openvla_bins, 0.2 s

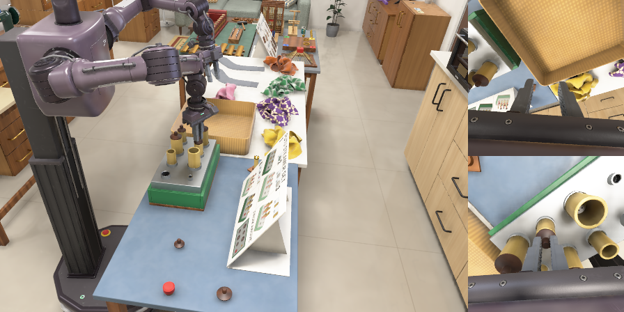R -135 -73 1380, -3 82 58, -62 44 -65, 12. L -85 -329 1546, 17 89 42, 65 -43 63, 36. Base. Camera 937, 3 -81 -58

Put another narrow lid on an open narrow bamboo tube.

128 129 129 128 128 128 18 128 128 128 128 128 128 84 128 128 128
